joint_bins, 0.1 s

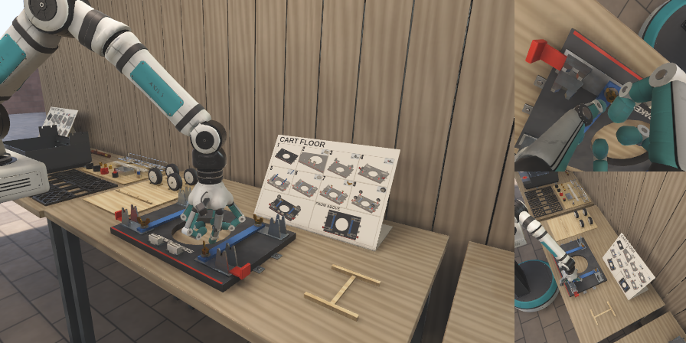R joints 58 42 94 0 44 -128, 360 -489 83, 0 0 -100, 35 94 0, 20, tips 0 0 146, 26 -8 108, 16 22 109, -16 22 108, -26 -8 109. Torso joints 693. Base. Camera -150 -1007 464, 77 57 -28, 60 -80 1

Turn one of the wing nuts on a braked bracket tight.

128 131 127 128 126 128 32 128 128 128 128 128 128 128 128 128 128 128 128 128 128 128 128 128 128 128
